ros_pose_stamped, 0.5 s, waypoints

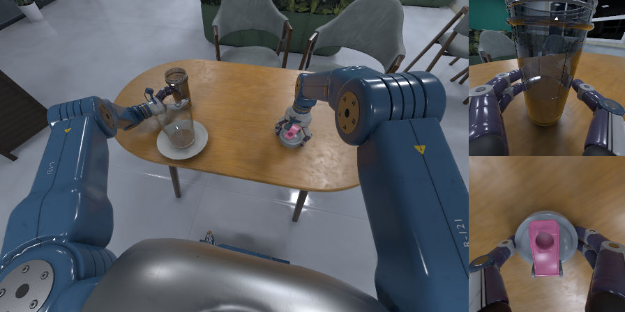R 658 -95 17, 0 0 -100, 43 90 0, 85, tips 0 -53 146, 12 49 146, -12 50 147. L 747 393 64, 81 -58 -6, -58 -81 0, 78, tips 0 49 146, 12 -47 147, -12 -46 147. Camera 145 16 605, 53 12 -84, 22 -98 0
right_pose: {position: {x: 0.6577, y: -0.0953, z: 0.0165}, orientation: {x: -0.223, y: -0.975, z: 0.001, w: 0.000}}
right_gripper: {position: 0.0855}
right_thumb: {thumb_x: 0.0000, thumb_y: -0.0533, thumb_z: 0.1457}
right_index: {index_x: 0.0115, index_y: 0.0487, index_z: 0.1465}
right_middle: {middle_x: -0.0115, middle_y: 0.0498, middle_z: 0.1465}
left_pose: {position: {x: 0.7468, y: 0.3931, z: 0.0642}, orientation: {x: 0.692, y: -0.222, z: 0.654, w: 0.211}}
left_gripper: {position: 0.0784}
left_thumb: {thumb_x: 0.0000, thumb_y: 0.0490, thumb_z: 0.1456}
left_index: {index_x: 0.0115, index_y: -0.0473, index_z: 0.1467}
left_middle: {middle_x: -0.0115, middle_y: -0.0456, middle_z: 0.1468}

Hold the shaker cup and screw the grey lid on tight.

right_pose: {position: {x: 0.6579, y: -0.0953, z: 0.0159}, orientation: {x: -0.223, y: -0.975, z: 0.003, w: 0.001}}
right_gripper: {position: 0.0705}
right_thumb: {thumb_x: 0.0000, thumb_y: -0.0410, thumb_z: 0.1458}
right_index: {index_x: 0.0115, index_y: 0.0397, index_z: 0.1465}
right_middle: {middle_x: -0.0115, middle_y: 0.0380, middle_z: 0.1466}
left_pose: {position: {x: 0.7469, y: 0.3934, z: 0.0640}, orientation: {x: 0.692, y: -0.223, z: 0.654, w: 0.210}}
left_gripper: {position: 0.0548}
left_thumb: {thumb_x: 0.0000, thumb_y: 0.0354, thumb_z: 0.1448}
left_index: {index_x: 0.0115, index_y: -0.0319, index_z: 0.1459}
left_middle: {middle_x: -0.0115, middle_y: -0.0322, middle_z: 0.1458}
